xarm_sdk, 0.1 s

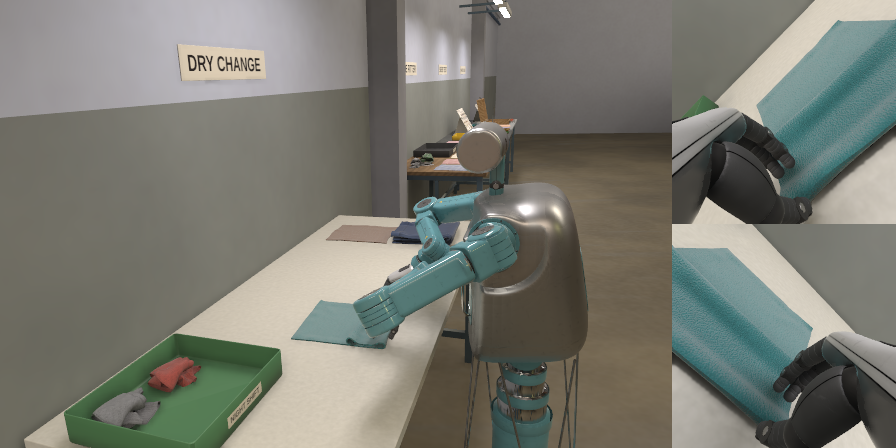R 395 -84 838, 9 1 -100, 99 5 10, 33, tips 15 23 124, 21 71 125, 4 71 125. L 382 134 838, 9 1 -100, -100 -5 -9, 33, tips 15 -23 124, 21 -71 126, 4 -71 126. Base. Camera -5 1443 1539, 35 -90 -26, -93 -35 -5
right.set_servo_cartesian([394.6, -83.5, 838.2, 174.5, -0.1, 92.9])
right.set_gripper_position(293)
right.move_thumb(15.4, 22.6, 124.4)
right.move_index(20.9, 70.6, 125.0)
right.move_middle(4.2, 70.6, 125.1)
left.set_servo_cartesian([382.1, 134.2, 838.1, -175.1, 0.1, -87.3])
left.set_gripper_position(294)
left.move_thumb(15.2, -22.5, 124.2)
left.move_index(21.0, -70.9, 125.6)
left.move_middle(3.9, -70.5, 125.5)
base.move(0.0, 0.0, 0.0)

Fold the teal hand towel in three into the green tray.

right.set_servo_cartesian([394.4, -84.4, 824.2, 173.4, 0.1, 92.9])
right.move_thumb(15.5, 22.4, 123.6)
right.move_index(20.8, 70.7, 124.9)
right.move_middle(4.2, 70.6, 125.0)
left.set_servo_cartesian([381.7, 134.8, 824.1, -173.7, 0.3, -87.3])
left.set_gripper_position(295)
left.move_thumb(15.3, -22.4, 124.2)
left.move_index(21.0, -71.0, 125.6)
left.move_middle(3.8, -70.5, 125.6)
